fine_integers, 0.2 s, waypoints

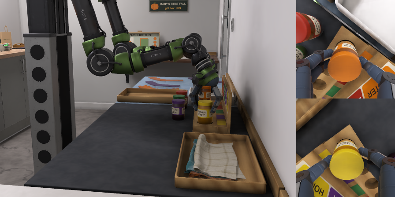R 577 -193 90, 0 0 -100, -86 51 0, 48, tips 0 -32 145, 12 33 146, -12 32 147. L 581 151 90, 0 0 -100, 87 49 0, 48, tips 0 33 145, 12 -32 146, -12 -33 147. Base. Camera 543 -1452 399, -14 97 -21, 99 15 0
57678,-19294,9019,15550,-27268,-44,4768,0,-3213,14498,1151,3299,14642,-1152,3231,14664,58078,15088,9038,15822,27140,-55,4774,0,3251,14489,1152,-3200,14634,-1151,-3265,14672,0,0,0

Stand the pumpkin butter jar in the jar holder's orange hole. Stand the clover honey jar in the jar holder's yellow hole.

57679,-19319,8239,15556,-27275,-41,3405,0,-1692,14169,1152,2139,14453,-1152,1994,14366,58079,15062,8262,15813,27134,-57,3389,0,1730,14171,1152,-1915,14345,-1152,-1876,14376,17,61,1
